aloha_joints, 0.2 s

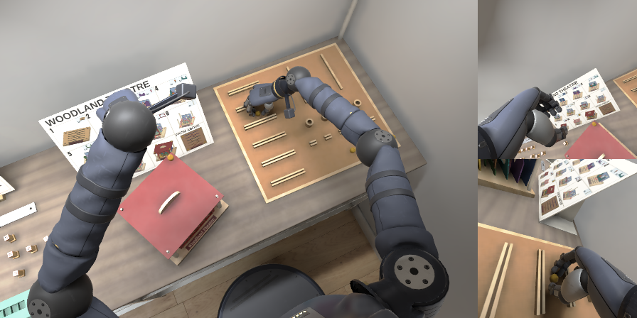R joints 62 39 -71 43 109 -54 -64, 663 -334 25, 0 0 -100, 63 78 0, 19, tips 15 30 124, 24 64 125, 6 64 125, -10 41 66, -21 39 59. L joints 98 13 -62 79 58 -103 55, 610 25 446, 0 0 -100, -100 0 0, 30, tips 15 -24 124, 21 -69 126, 4 -69 125, -12 -70 122, -27 -72 109. Torso joints 785. Base. Camera 249 27 1083, 28 -19 -94, -56 -83 0
[1.718, 0.224, -1.084, 1.377, 1.010, -1.794, 0.967, 0.31, 0.015, -0.024, 0.124, 0.021, -0.069, 0.126, 0.004, -0.069, 0.125, -0.012, -0.070, 0.122, -0.027, -0.072, 0.109, 1.087, 0.678, -1.241, 0.743, 1.906, -0.943, -1.120, 0.20, 0.015, 0.030, 0.124, 0.024, 0.064, 0.125, 0.006, 0.064, 0.125, -0.010, 0.041, 0.066, -0.021, 0.039, 0.059, 0.785, 0.000, 0.000, 0.000]

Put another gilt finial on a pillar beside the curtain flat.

[1.718, 0.224, -1.084, 1.376, 1.010, -1.794, 0.967, 0.30, 0.015, -0.024, 0.124, 0.021, -0.069, 0.126, 0.004, -0.069, 0.125, -0.012, -0.070, 0.122, -0.027, -0.072, 0.109, 1.084, 0.672, -1.239, 0.733, 1.905, -0.940, -1.127, 0.20, 0.015, 0.030, 0.124, 0.024, 0.064, 0.125, 0.006, 0.064, 0.125, -0.010, 0.041, 0.065, -0.021, 0.039, 0.058, 0.785, 0.000, 0.000, 0.000]
